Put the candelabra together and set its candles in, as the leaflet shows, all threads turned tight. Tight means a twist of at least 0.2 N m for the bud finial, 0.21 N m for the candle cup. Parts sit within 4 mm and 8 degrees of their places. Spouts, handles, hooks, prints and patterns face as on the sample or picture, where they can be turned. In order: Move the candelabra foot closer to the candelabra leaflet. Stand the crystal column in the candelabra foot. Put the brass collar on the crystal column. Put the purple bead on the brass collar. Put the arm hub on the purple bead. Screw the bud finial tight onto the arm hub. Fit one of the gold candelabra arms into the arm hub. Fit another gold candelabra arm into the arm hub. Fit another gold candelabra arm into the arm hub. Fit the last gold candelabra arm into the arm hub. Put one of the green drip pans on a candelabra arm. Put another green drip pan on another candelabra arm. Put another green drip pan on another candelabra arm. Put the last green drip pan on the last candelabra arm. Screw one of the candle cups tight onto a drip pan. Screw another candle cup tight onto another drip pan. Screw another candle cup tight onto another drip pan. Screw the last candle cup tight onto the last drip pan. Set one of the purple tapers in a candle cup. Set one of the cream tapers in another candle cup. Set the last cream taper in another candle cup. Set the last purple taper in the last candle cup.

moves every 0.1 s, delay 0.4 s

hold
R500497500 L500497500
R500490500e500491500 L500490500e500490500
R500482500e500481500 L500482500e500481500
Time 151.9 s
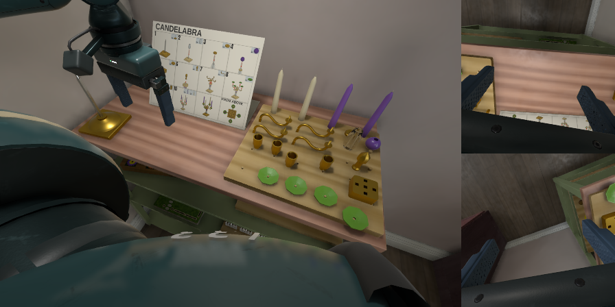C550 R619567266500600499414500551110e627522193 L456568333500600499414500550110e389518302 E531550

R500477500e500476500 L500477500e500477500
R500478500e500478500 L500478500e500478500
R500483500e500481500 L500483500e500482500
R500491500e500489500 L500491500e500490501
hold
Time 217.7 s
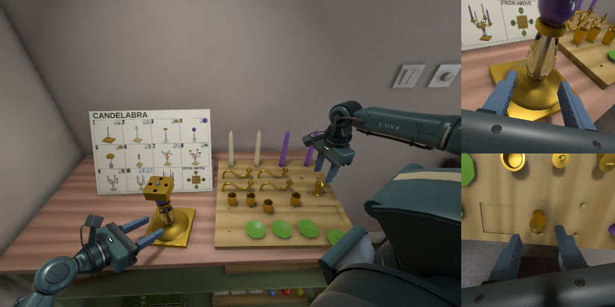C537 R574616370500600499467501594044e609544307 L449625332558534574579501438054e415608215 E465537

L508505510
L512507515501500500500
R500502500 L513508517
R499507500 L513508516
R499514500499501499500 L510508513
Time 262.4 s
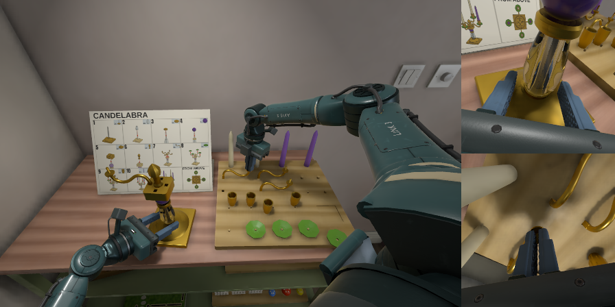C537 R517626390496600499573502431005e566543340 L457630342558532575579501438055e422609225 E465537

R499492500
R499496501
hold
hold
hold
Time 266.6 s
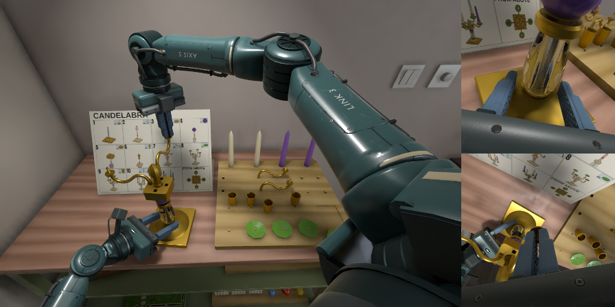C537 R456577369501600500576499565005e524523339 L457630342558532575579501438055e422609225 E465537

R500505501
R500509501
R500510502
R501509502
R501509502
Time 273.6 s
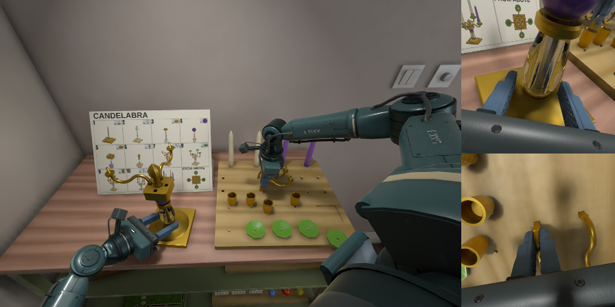C537 R528630374495600501498499600007e584544332 L457630342558532575579501438055e422609225 E465537

hold
R499499500
R498494498500501499500
R496487495500502499500
R489478486499506500500
R482472476499512500500
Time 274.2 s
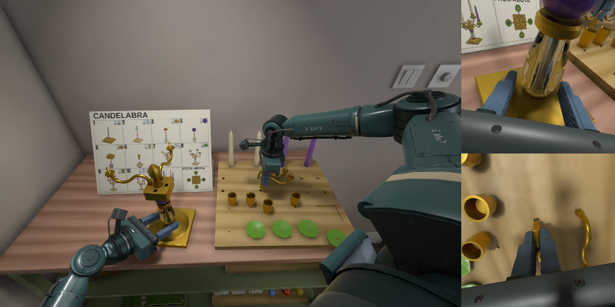C537 R528627375495600501498499600007e585543331 L457630342558532575579501438055e422609225 E465537

R476470470499516499500
R473471467498518499500
R471474468498518499500
R470476470499519500500e488489507
R470478473499519500500
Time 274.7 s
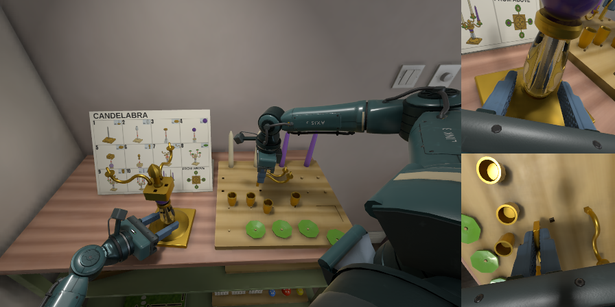C537 R523617367495600501510499599007e587541330 L457630342558532575579501438055e422609225 E465537

R471478474498519499500
R471480476498519499500
R470481478499519500500
R470482481499519500500
R470483482499519499500
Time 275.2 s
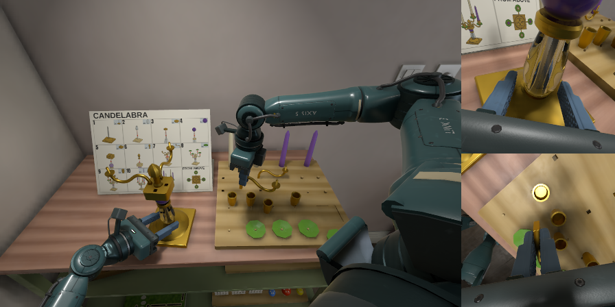C537 R508603351497600501543500590007e582536333 L457630342558532575579501438055e422609225 E465537

R470484484499519500500
R470484486499520500500e470486507
R470485488500519500500
R470486489500519499500
R470487491499519499500
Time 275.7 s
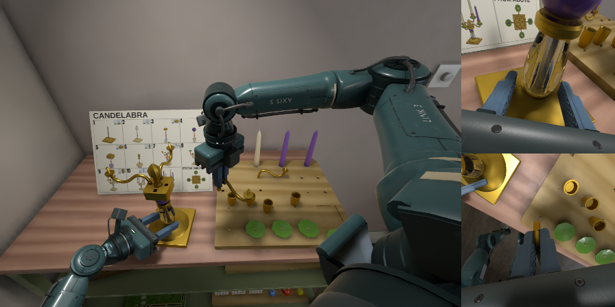C537 R492593340498600501571501570007e569531339 L457630342558532575579501438055e422609225 E465537

R470487493499519500500
R470489495500519500500
R470490497500519500500
R469492499499519500500
R470495501499518500500
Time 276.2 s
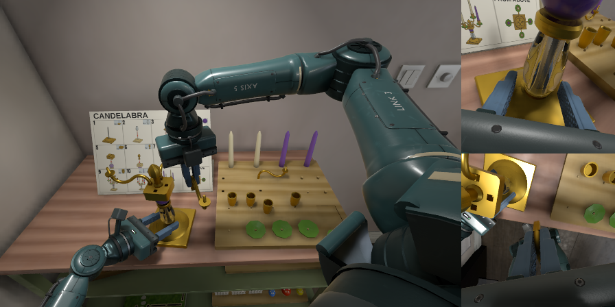C537 R476586334499600501591500541007e552525341 L457630342558532575579501438055e423609225 E465537

R471500504500518500500
R473504506500516500500
R481509506500511500500
R490512504500506500500
R497509502e496500499
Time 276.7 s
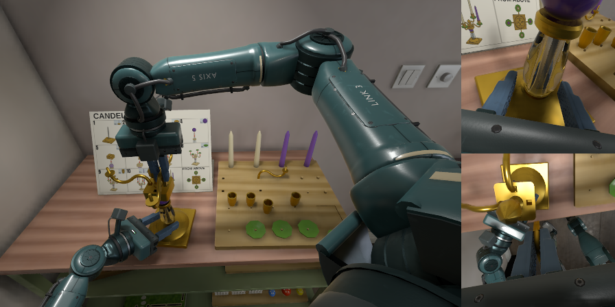C537 R460582332500600501600500508007e536522340 L457630342558532575579501438055e423609225 E465537

hold
R500499501500500500500
hold
R500501501
R500504500
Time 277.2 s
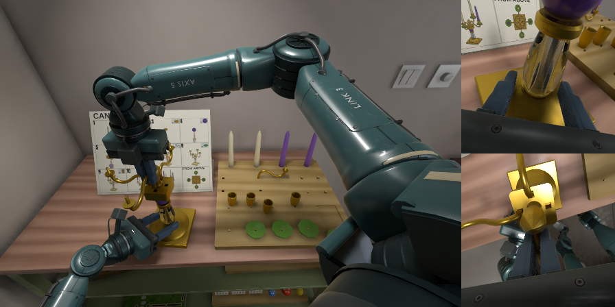C537 R453586334501600501600499493007e527523339 L457630342558532575579501438055e422609225 E465537

R500508499
R500510500
R500511500
R500511501
R500511501
R500510500
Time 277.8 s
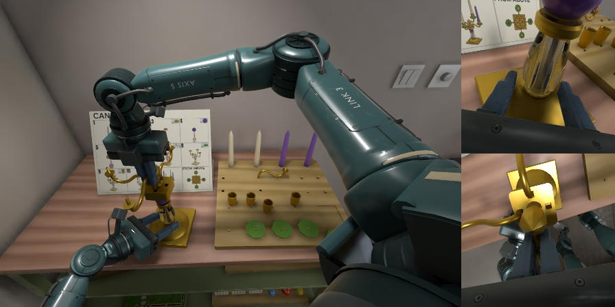C537 R453587334501600501600499493007e527523339 L457630342558532575579501438055e422609225 E465537

R500509500
hold
hold
hold
R500501501500500500512
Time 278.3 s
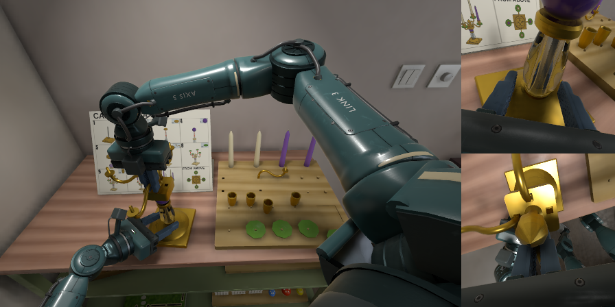C537 R453593334501600501600499493007e526526340 L457630342558532575579501438055e422609225 E465537

hold
hold
hold
R500496500
R500489500
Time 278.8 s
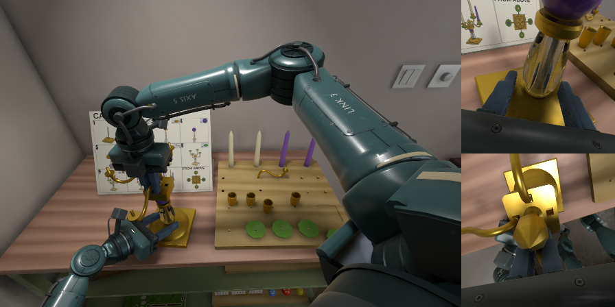C537 R453594334501600501600499493015e526526340 L457630342558532575579501438055e422609225 E465537

R500480501
R501471501
R511470500500501500505
R529476500500502500500
R544487502499502500500
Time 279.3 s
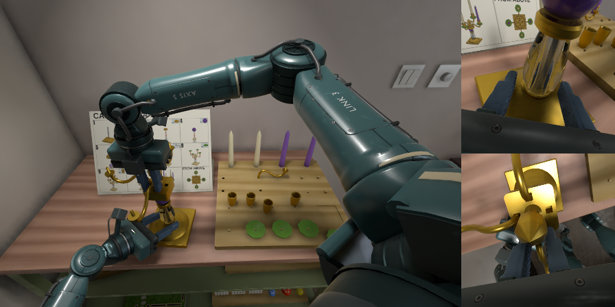C537 R453591334501600501600499493019e527525340 L457630342558532575579501438055e422609225 E465537

R551498506499502501500
R552506510500503501500
R551509514500503500500
R550511517499502500500e550509493
R549513520500502500500
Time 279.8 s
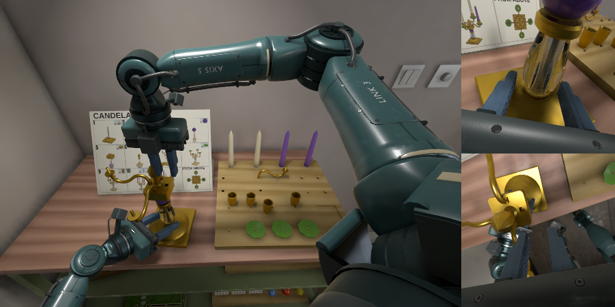C537 R467579334500600501600500491024e538520340 L457630342558532575579501438055e422609225 E465537

R547514522500502500500
R546515523500502500500
R545516525500502500500
R544517527500502500500
R542517530500502501500
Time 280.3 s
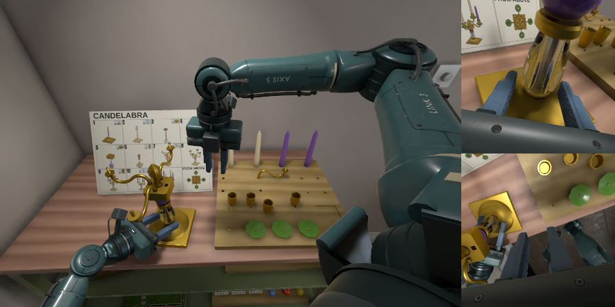C537 R494585343498600501599502486024e566525338 L457630342558532575579501438055e422609225 E465537

R541517531500502501500
R540517531500502500500
R539518533500502500500
R537519534500502500500
R536520535500502500500
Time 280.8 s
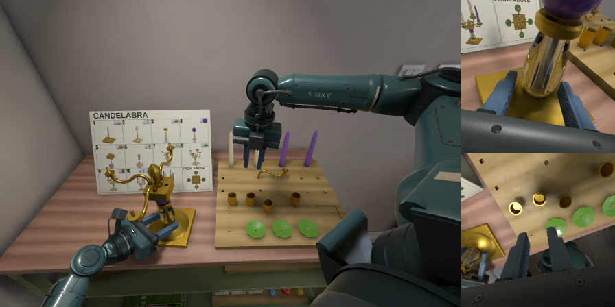C537 R517593357497600500598503483024e587534330 L457630342558532575579501438055e422609225 E465537

R535521536500502500500e501501498
R534523536500502500500e497499502
R530524535501502501500
R526526533
R520525526500501500500
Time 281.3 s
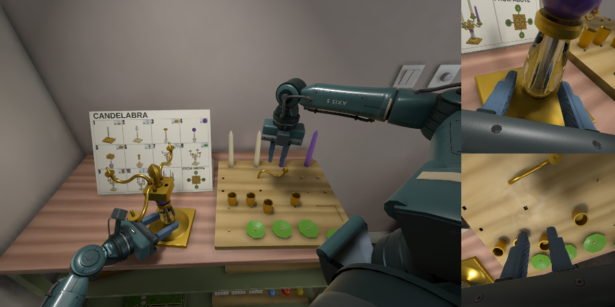C537 R537603374496600499598503479024e594539325 L457630342558532575579501438055e422609225 E465537

R510520516
R504513507
hold
hold
hold
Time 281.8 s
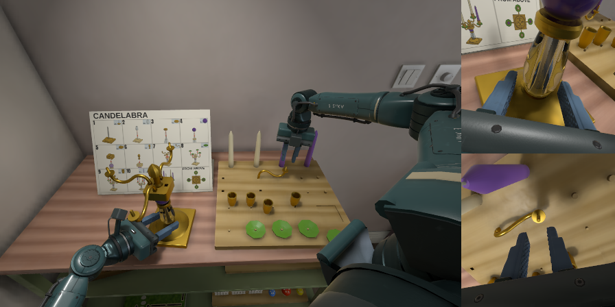C537 R551616390495600499597504477024e590540328 L457630342558532575579501438055e422609225 E465537

hold
R499505501
R498511501501501500500
R498517500
R499519500
R499517500
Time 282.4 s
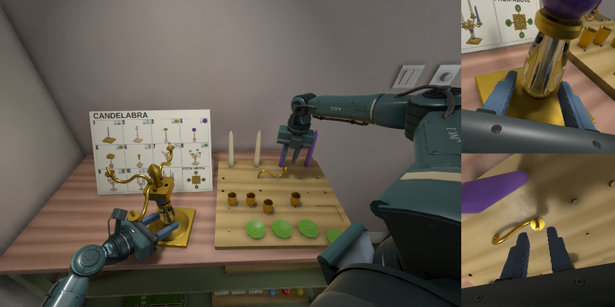C537 R551618391495600499597504477024e588541329 L457630342558532575579501438055e423609225 E465537

R499513501
R499508500
hold
hold
R500500501500500500476
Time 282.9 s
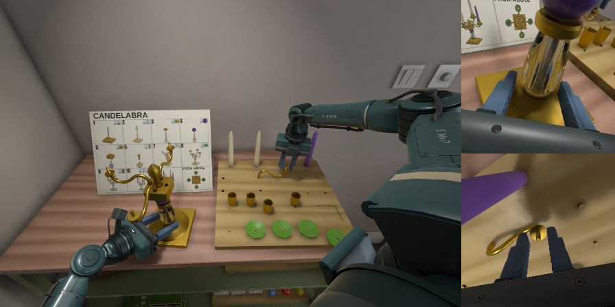C537 R551625391496600500597504476024e587542330 L457630342558532575579501438055e422609225 E465537

hold
hold
hold
hold
hold
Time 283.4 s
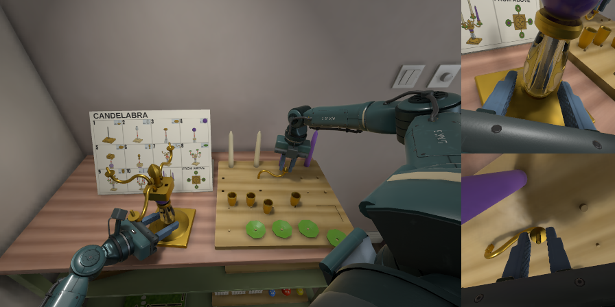C537 R550627391495600500597505476017e586543331 L457630342558532575579501438055e423609225 E465537

R500500500
R500498500
R500496500
R500494501
R499492501
R499491501
R500491500
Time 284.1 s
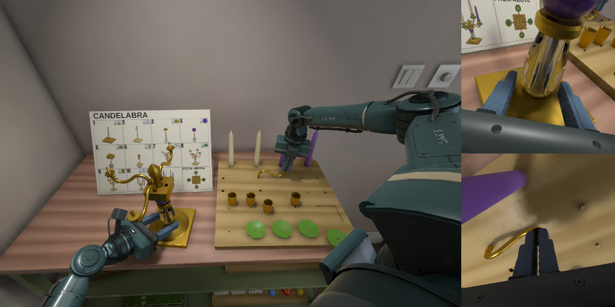C537 R551627391496600500597504476005e586543331 L457630342558532575579501438055e422609225 E465537

R500490500
R500491500
R499494501
hold
hold
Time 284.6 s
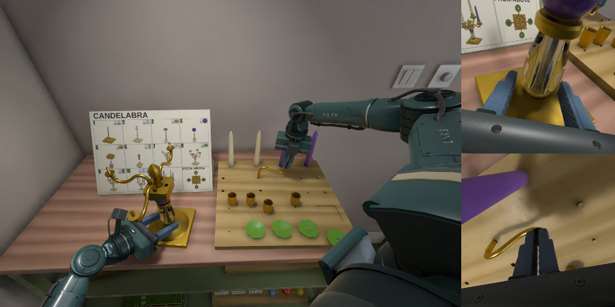C537 R551623391496600500597504476005e587542330 L457630342558532575579501438055e422609225 E465537

R500501500
R500500500
R499494499
R497487498
R490477492
R482469486
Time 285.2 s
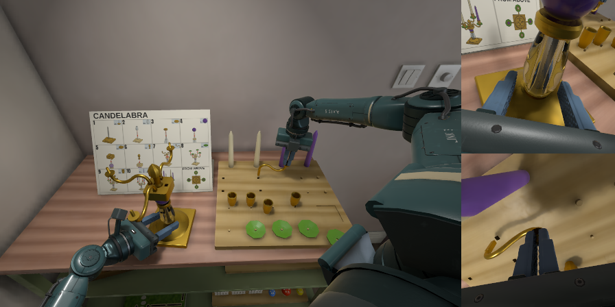C537 R550620391495600500597504476005e588541329 L457630342558532575579501438055e422609225 E465537

R475465480499501499500
R472466476499502499500
R468468474e500491499
R467470473500501499500e497491502
R466472473499501499500e492490505
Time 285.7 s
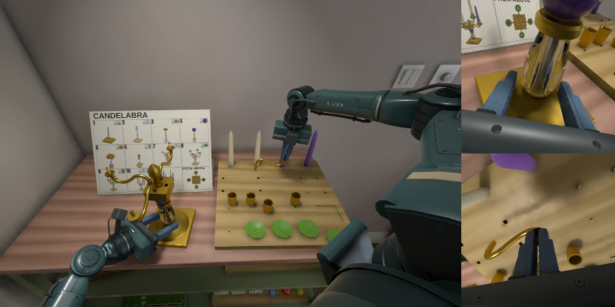C537 R545609387496600501597504476005e590540328 L457630342558532575579501438055e422609225 E465537

R465474472499502499500
R465475472
R464475471500501500500
R463477471500502500500
R462479471499502500500
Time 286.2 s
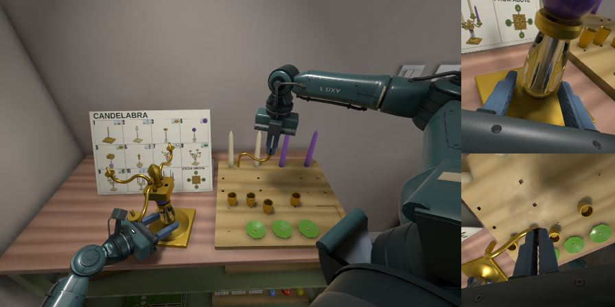C537 R528593372498600501596502473005e590535328 L457630342558532575579501438055e423609225 E465537

R462481471499502499500
R462482471e472482511
R460484471500501500500e469480510
R460488471500502500500
R461495473
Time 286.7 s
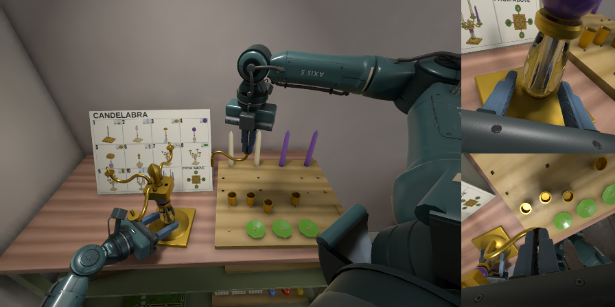C537 R509580357499600501595501470005e582529332 L457630342558532575579501438055e422609225 E465537

R464502477499501499500
R474507486
R485510494
R494507499
R498503501
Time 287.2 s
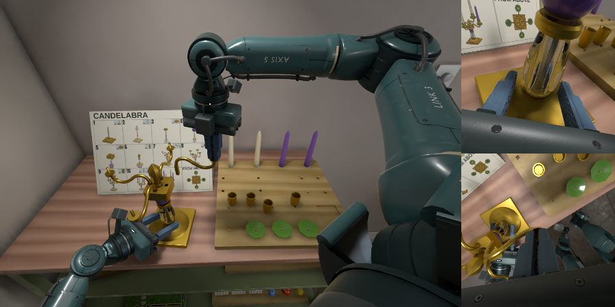C537 R489575341500600501594500467005e565521338 L457630342558532575579501438055e423609225 E465537

hold
hold
hold
hold
R501504501
R501507501500500501500
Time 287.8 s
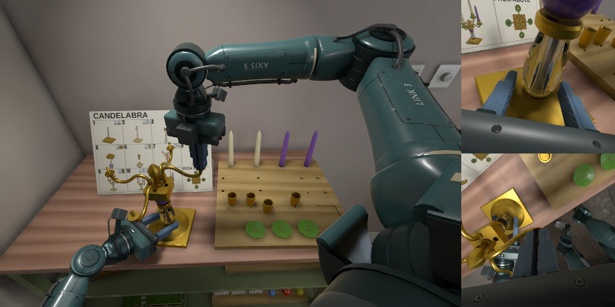C537 R483577339501600501594499467005e557520339 L457630342558532575579501438055e422609225 E465537

R502509501
R502509501
R500508501
R500508500
R500509500
R500508501
R499507501
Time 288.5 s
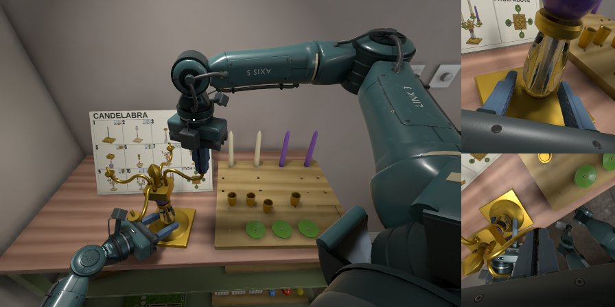C537 R483581339500600501594501467005e558522339 L457630342558532575579501438055e422609225 E465537

R499507501
hold
hold
hold
hold
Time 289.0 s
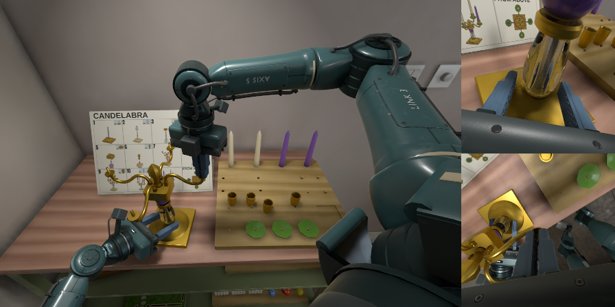C537 R483584339500600501594501467005e558524340 L457630342558532575579501438055e423609225 E465537

hold
hold
hold
R500500501500500500512
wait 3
R500496500
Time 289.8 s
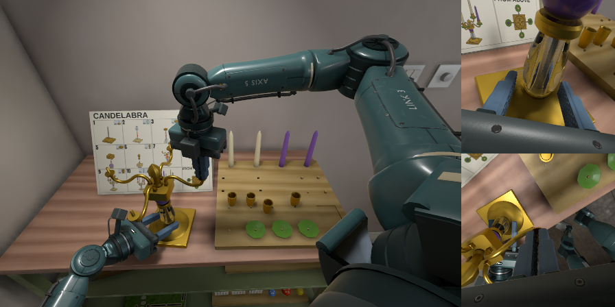C537 R483586339500600501594500467005e557524340 L457630342558532575579501438055e422609225 E465537

R500489500
R502486505500501500500
R507486512500504500500e506494497
R515500516500506500540e514501497
R523523516500508500540e521510497
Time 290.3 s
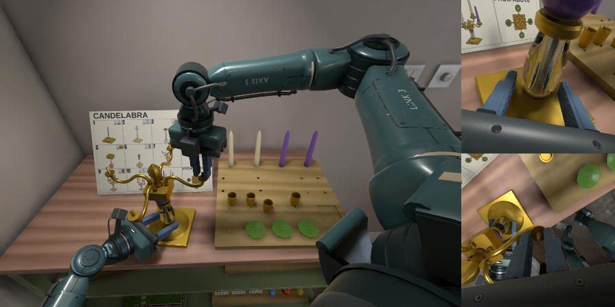C537 R483584339500600501594500467017e557524340 L457630342558532575579501438055e423609225 E465537

R529540511500509500540
R531544504500508500540
R532544497499507500537
R532543492499507500500
R532543488500507500500
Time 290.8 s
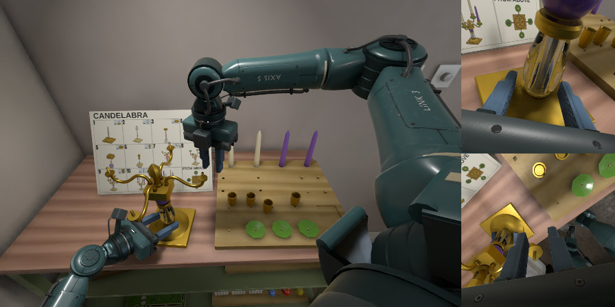C537 R490587345500600501591500458031e563524339 L457630342558532575579501438055e423609225 E465537

R531542486500506500500
R530540484500505500500
R527539484500504499500e518511490
R520534487500503499500e511508494
R511524493500502500500e505506497
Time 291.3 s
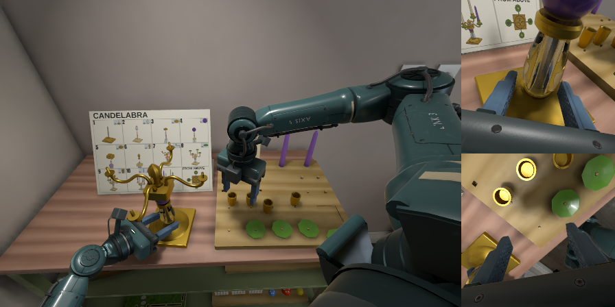C537 R507610341500600500584500446072e578535335 L457630342558532575579501438055e422609225 E465537

R505514497
R502506499
hold
hold
hold
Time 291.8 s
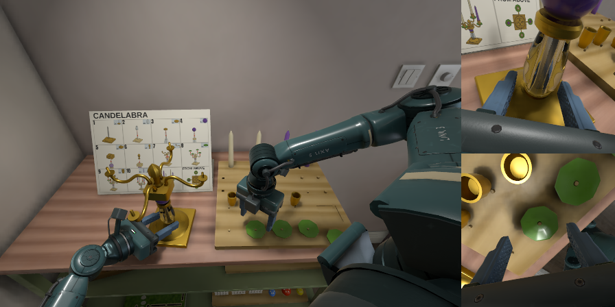C537 R518626335500600500581500441072e586541331 L457630342558532575579501438055e422609225 E465537

R499504501499502500500
R499509501499504500500
R500515500500504499500
R500519500
R499519500500501500500
R500516500
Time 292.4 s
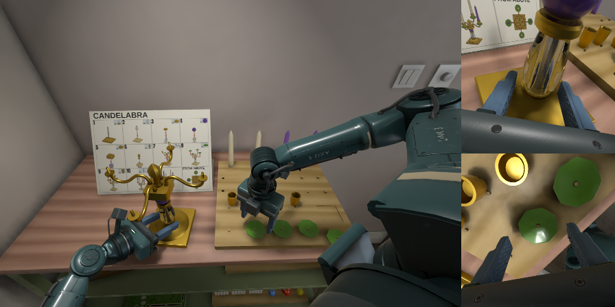C537 R518628335500600500580500440072e586541331 L457630342558532575579501438055e422609225 E465537

R500509500
R500503500
hold
R500500501500500500460
R500500501500500500460
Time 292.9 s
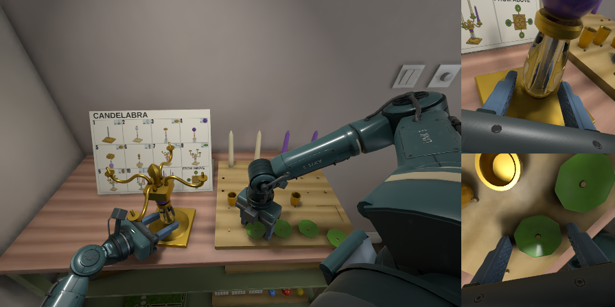C537 R518637335501600500578499437072e582544333 L457630342558532575579501438055e422609225 E465537

R500500501500500500460
R500500500500500500460
R500499500500500500490
R500493500500500500490
R500487501499500500490
R499484501
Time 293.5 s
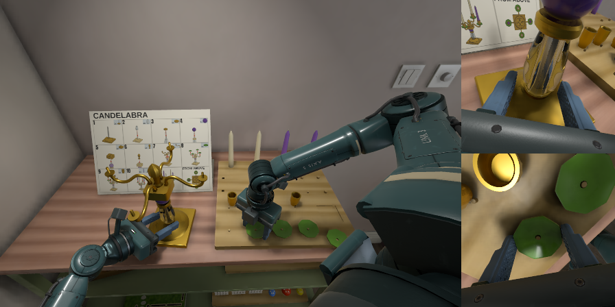C537 R518637335501600500578499437058e582544333 L457630342558532575579501438055e422609225 E465537

R499485501500500500500
R500491500
hold
hold
hold
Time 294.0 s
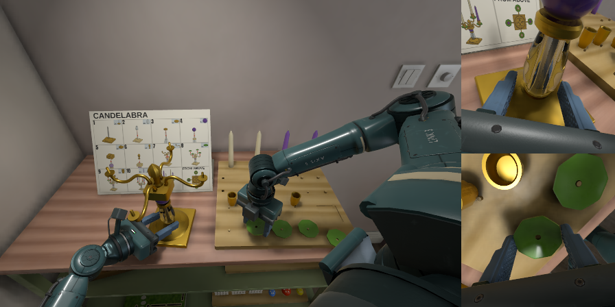C537 R518632335501600499578499437058e584543332 L457630342558532575579501438055e422609225 E465537

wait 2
R499492501
R499483500
R497468499
R494456496
R489449494
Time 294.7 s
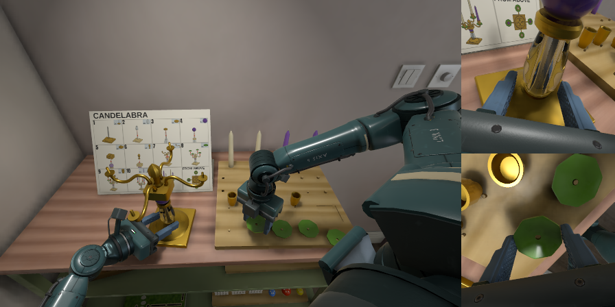C537 R518630335501600500578499437058e585543331 L457630342558532575579501438055e422609225 E465537

R485448492
R479449490e483482509
R474452488499501499500e475478513
R468456488e467476515
R464459488e463474514
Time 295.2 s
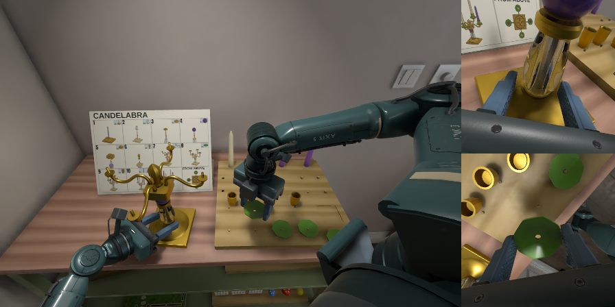C537 R515609333500600500578500437058e588539329 L457630342558532575579501438055e422609225 E465537

R459463489500500500500
R455467491
R451472494500501499500
R449476497
R447481500
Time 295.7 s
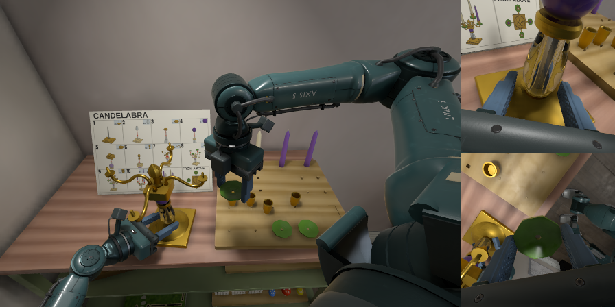C537 R501587327502600499577498436058e574527336 L457630342558532575579501438055e422609225 E465537

R446485504
R445490508500501500500
R444494512
R445498516
R447502520501501500500
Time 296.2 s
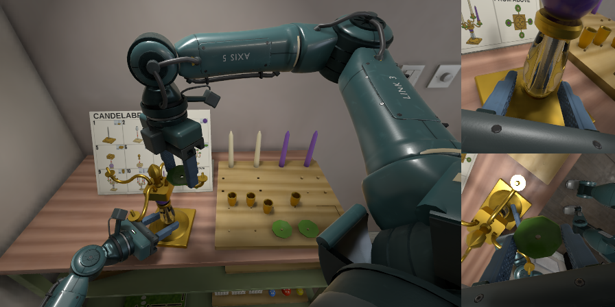C537 R473571324503600500577497436058e547517339 L457630342558532575579501438055e423609225 E465537

R448506524
R450511527
R455517528501500500500
R462522527
R476521520501501500500
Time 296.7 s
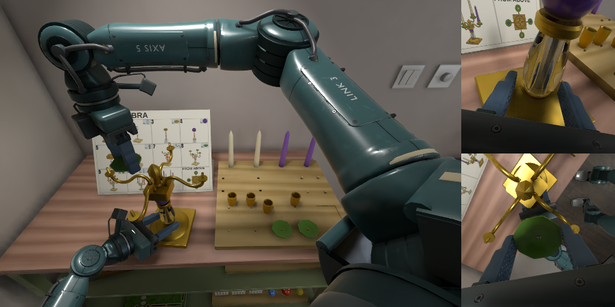C537 R444569331504600500575496434058e519516335 L457630342558532575579501438055e423609225 E465537

R489518512
R497511508
hold
R500501502
hold
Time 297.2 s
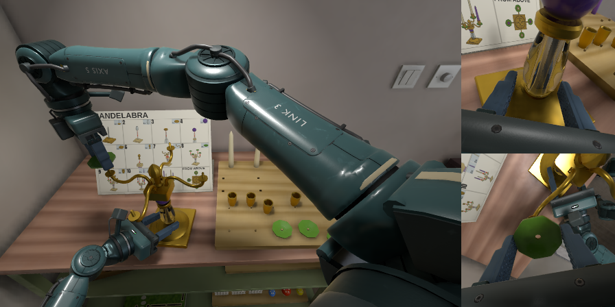C537 R425578342505600500575496434058e495525324 L457630342558532575579501438055e423609225 E465537

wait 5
R500505501
R500509501499500500500
R500510500
R500509500
R500509500
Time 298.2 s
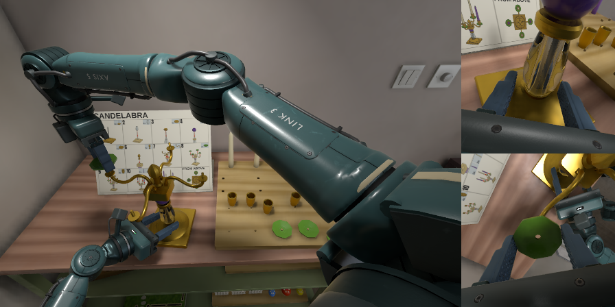C537 R424580343505600500575497434058e494527324 L457630342558532575579501438055e423609225 E465537

R500509501
R501508501
R501507501
hold
R500502500
